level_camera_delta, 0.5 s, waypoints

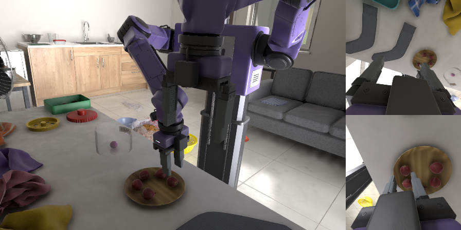R 18 382 598, 8 99 9, -71 12 -70, 39. L 44 161 385, 0 100 0, -81 0 59, 94. Base. Camera 1234, 2 35 94, 100 -5 0

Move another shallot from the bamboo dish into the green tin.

R502544500499497500500 L500500501 B500500500
